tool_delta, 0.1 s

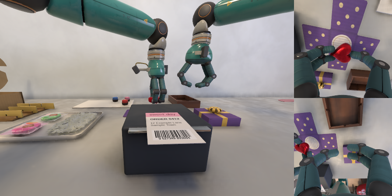R 178 40 374, -5 100 0, 100 5 -2, 18, tips 0 -18 130, 12 17 130, -12 17 130. L 31 92 361, 0 100 1, -14 -1 99, 34, tips 0 26 130, 12 -25 131, -12 -25 131. Base. Camera 137, 0 21 98, 100 0 0

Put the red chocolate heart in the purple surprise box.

R500500500500500500501t500500500i500500500m500500500 L501501504500500501485t500498499i500502499m500502500 B500500500
